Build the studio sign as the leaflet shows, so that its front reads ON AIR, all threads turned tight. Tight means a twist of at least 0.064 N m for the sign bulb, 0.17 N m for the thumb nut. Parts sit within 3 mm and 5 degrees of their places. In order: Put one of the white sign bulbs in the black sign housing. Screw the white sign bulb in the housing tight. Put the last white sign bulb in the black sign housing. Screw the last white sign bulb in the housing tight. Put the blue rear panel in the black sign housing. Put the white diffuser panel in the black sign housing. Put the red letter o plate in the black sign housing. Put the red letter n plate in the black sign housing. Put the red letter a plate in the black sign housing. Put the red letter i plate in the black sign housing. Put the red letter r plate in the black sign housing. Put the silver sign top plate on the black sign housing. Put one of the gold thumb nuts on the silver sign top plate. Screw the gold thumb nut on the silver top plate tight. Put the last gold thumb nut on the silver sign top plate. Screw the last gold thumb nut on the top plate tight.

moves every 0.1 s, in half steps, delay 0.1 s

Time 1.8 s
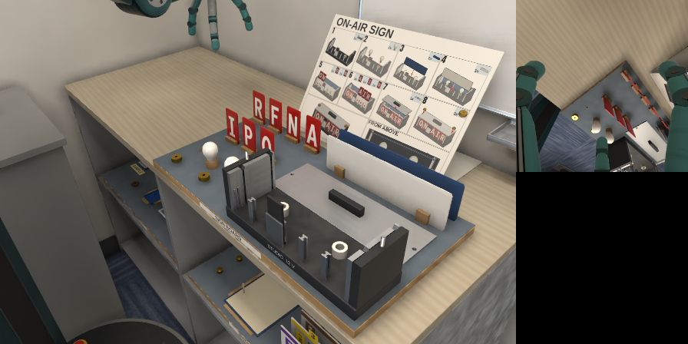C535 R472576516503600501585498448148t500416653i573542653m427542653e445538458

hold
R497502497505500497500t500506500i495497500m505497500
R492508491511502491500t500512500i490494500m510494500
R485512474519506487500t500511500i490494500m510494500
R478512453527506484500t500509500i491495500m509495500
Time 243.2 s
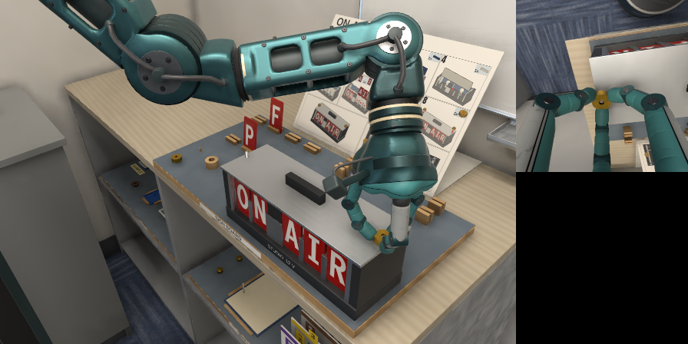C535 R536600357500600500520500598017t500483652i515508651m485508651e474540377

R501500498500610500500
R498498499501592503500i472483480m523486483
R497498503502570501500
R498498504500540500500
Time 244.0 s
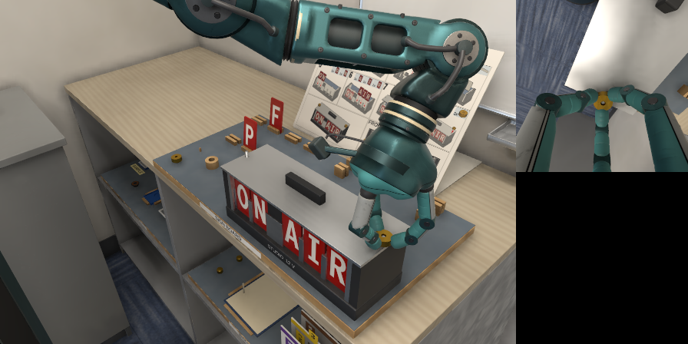C535 R536600356499600499581501559017t500485650i515509652m484509651e488523373

Rt500505498i492495496m508496497
Rt500499500i501500500m499500500
Rt500499500
Rt500499500i501501500m499501500
Rt500499499i501500499m498501499
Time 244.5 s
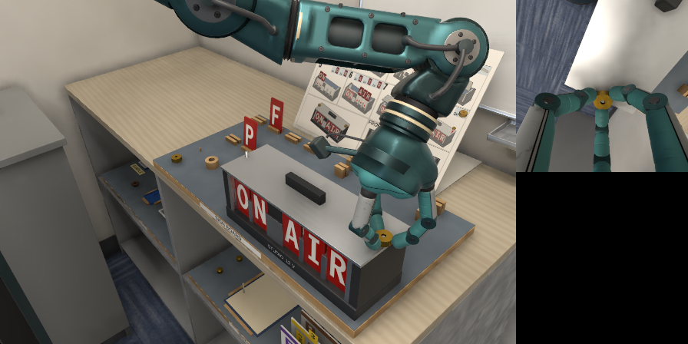C535 R536600356500600499581501559022t500483651i517510652m483510652e488522373

Rt500494500i504502499m495503500
Rt500486500i510506499m490506500
Rt500482501i515508500m487507501
Rt500488501i511506501
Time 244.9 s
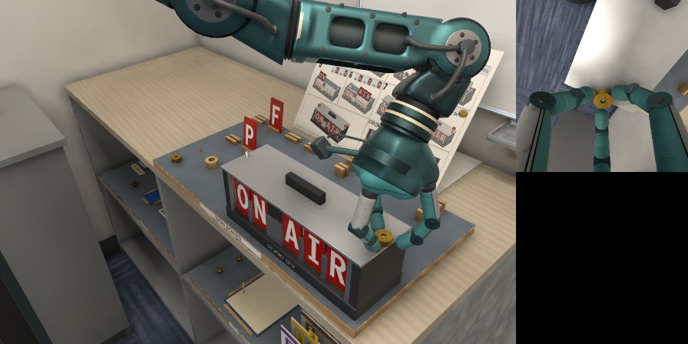C535 R536600356500600500581500559038t500473651i524514652m476514651e488522373

Ri505503501
hold
R500500500500496500500
R500500500500474500500
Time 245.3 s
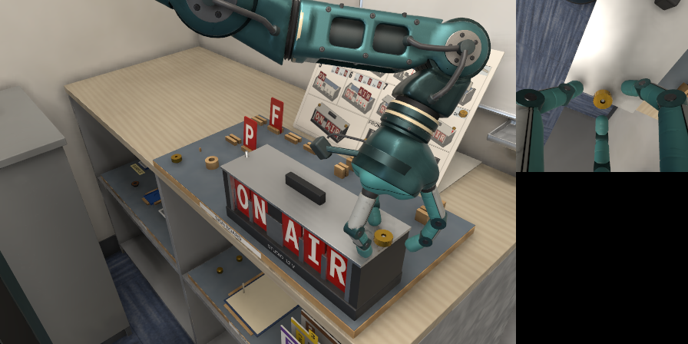C535 R536600356500600500581500559055t500464652i532518653m469518652e488522373

R500498500500448500500
R499492502500426500500
R499486502500412500500
R499482502500408500500
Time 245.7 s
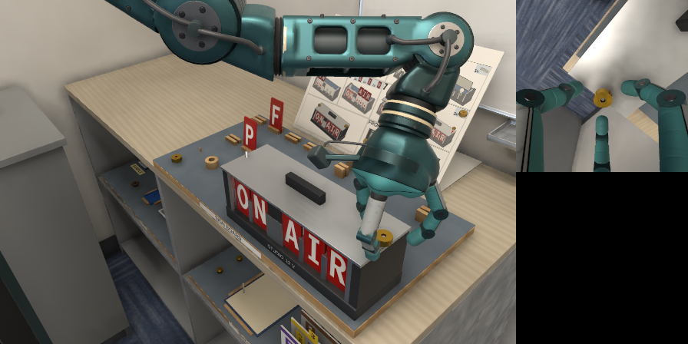C535 R536599356500600500549500587056t500464652i531518653m469518652e478536376

R497478501500416500500
R486476511497448492500
R473476527496480485500
R454480550496492479500
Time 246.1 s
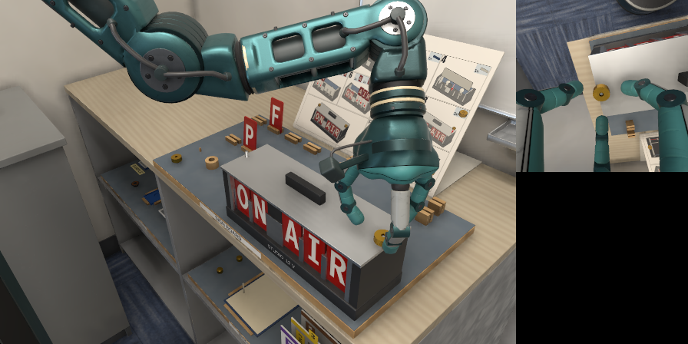C535 R535594358504600499502501600056t500464652i531518653m469518652e465547379

R437486569499490473500
R427492577499486471500
R423496580499480471500
R424502578499474473500
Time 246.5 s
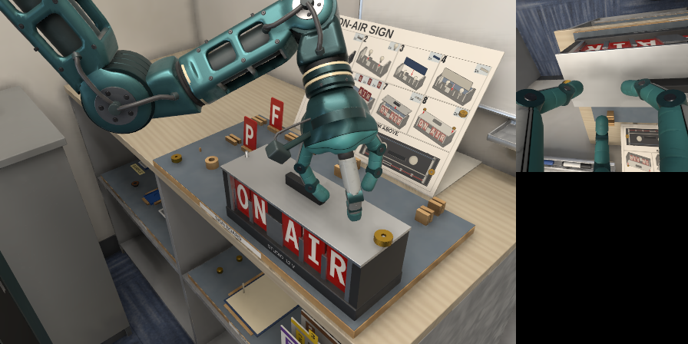C535 R522591373523597498493503600056t500464652i531518653m469518652e442559384

R427504577499470478500
R429506578499466487500
R431508579499462493500
R431510579497458497500
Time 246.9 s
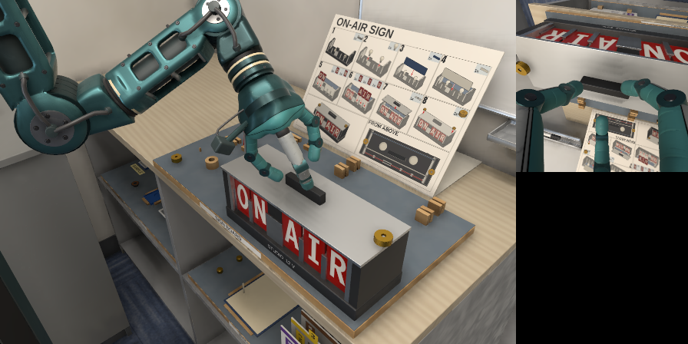C535 R506592390537593504470508595056t500464652i531518653m469518652e420563382

R429510578496456498500
R429512578496456500500
R431514579496456500500
R431516579496454498500
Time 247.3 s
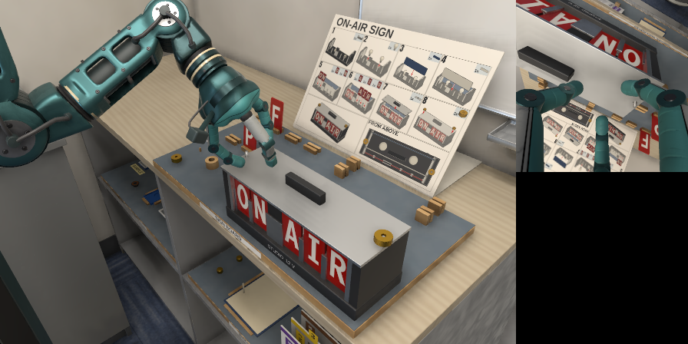C535 R491594407536593512442512580056t500464652i531518653m469518652e409562375

R431518579496454498500
R431518579496456498500
R432520580496456498500
R432524580495458502500
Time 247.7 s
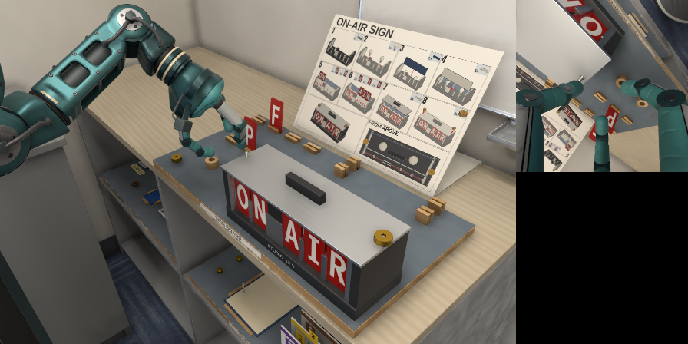C535 R476598425533592520419516556056t500464652i531518653m469518652e409562368

R432526580492462508500
R434528580489464515500
R436532581485466520500
R438536582481472522500
